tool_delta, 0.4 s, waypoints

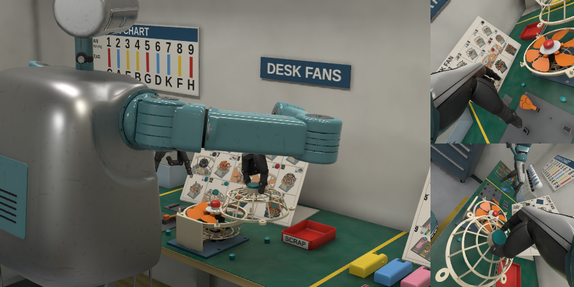R 106 486 1570, 0 100 0, -56 0 83, 22, tips 15 19 124, 15 68 126, 6 45 62. L -126 524 1810, 0 100 0, -93 0 -38, 71, tips 15 12 123, 15 -105 124, 6 -43 75. Base. Camera 1478, 0 23 97, 100 -1 0

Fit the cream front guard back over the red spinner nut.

R519613497500500500485t501519496i502482494m500500501 L500500500500500500501t500500500i501500500m500500500 B500500500
